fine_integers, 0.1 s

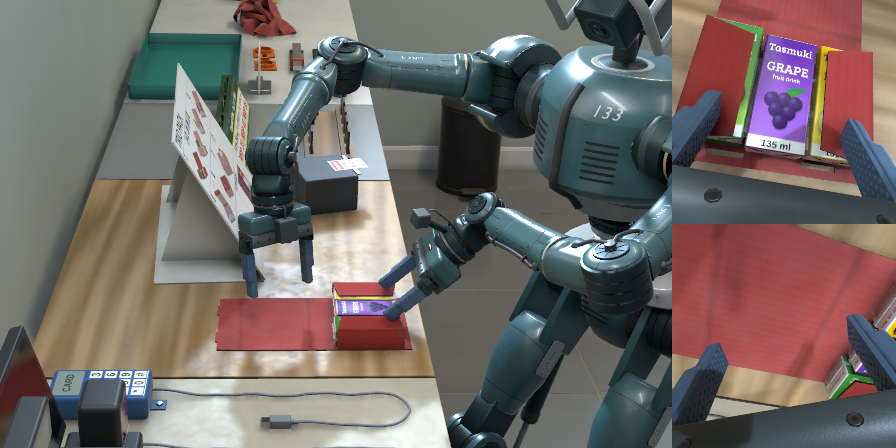R 565 -187 69, 2 19 -98, -100 3 -2, 92. L 424 -78 51, 60 -40 -69, -55 -83 0, 92. Base. Camera 1419 1136 932, -53 -73 -43, -82 58 3
56514,-18722,6859,-20787,21432,1811,9193,42427,-7767,5141,25873,-7794,10990,9171,0,0,0

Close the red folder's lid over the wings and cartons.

59574,-19749,5966,-18307,24999,1194,9193,42521,-7568,4468,26030,-7826,10780,9180,-7,-9,3
